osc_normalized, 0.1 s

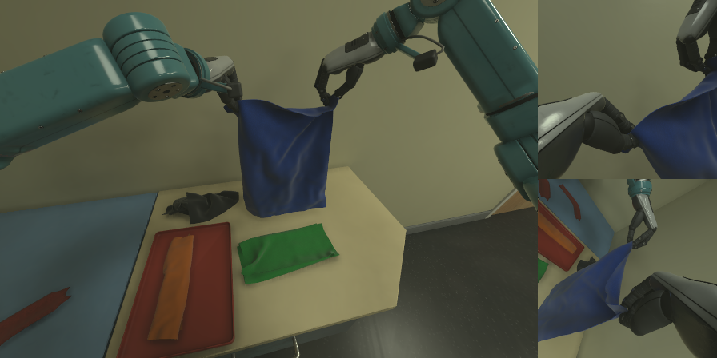R 601 -228 1233, 38 -5 -92, 34 94 9, 0, tips 13 44 122, 21 55 124, 5 51 123. L 600 -8 1233, 47 -27 -84, -82 21 -53, 0, tips 14 -39 125, 23 -47 125, 5 -49 126. Base. Head -9 39. Camera 151 -13 1378, 77 -12 -63, -15 -99 0

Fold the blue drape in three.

[0.003, -0.004, 0.003, 0.000, 0.000, 0.000, 1.00, 0.000, 0.000, 0.000, 0.000, 0.000, 0.000, 0.000, 0.000, 0.000, -0.002, -0.001, 0.002, 0.000, 0.000, 0.000, 1.00, 0.000, 0.000, 0.000, 0.000, 0.000, 0.000, 0.000, 0.000, 0.000, 0.000, 0.000, 0.000, 0.000, 0.000]
